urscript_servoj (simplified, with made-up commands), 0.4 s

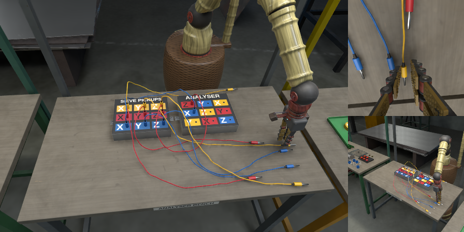R joints -21 31 29 72 13 45 -75, 660 286 40, 0 17 -98, -100 6 1, 20. Torso joints 184. Base. Camera 1162 -269 809, -66 10 -75, 11 99 3
servoj([-0.3607, 0.5386, 0.5121, 1.2482, 0.2309, 0.7843, -1.3086])
rq_move(216)
set_torso([0.184])
set_base([0.000, 0.000, 0.0000])

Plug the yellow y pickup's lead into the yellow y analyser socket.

servoj([-0.3606, 0.5579, 0.5266, 1.2433, 0.2362, 0.7496, -1.3272])
rq_move(255)
set_base([0.000, 0.000, 0.0001])
